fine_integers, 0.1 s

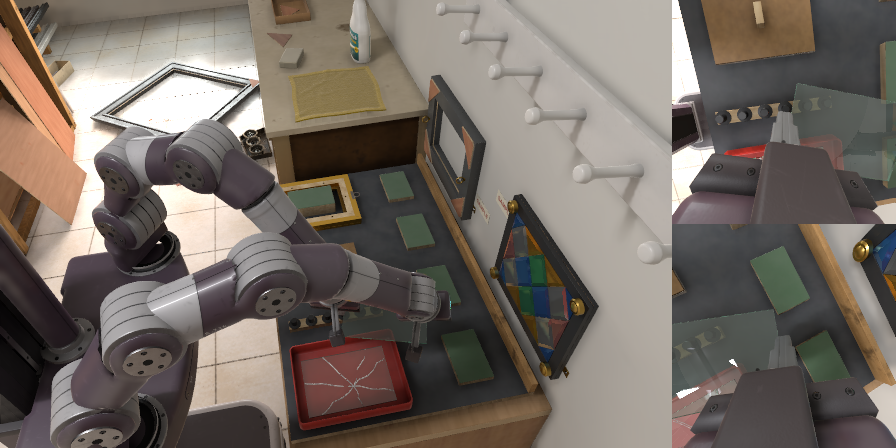R 608 -7 88, 32 39 -87, 93 -31 20, 0. L 434 49 82, 12 35 -93, 95 -31 0, 0. Base. Camera 366 -543 923, 8 70 -71, 98 -17 -5
60764,-691,8832,-23264,-17688,-7627,0,43357,4935,8168,-23326,-16984,-4520,0,0,0,0

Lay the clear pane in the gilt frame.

58236,1876,8619,-21883,-18678,-7220,0,41287,5200,8395,-22295,-18298,-4385,0,-4,3,-1
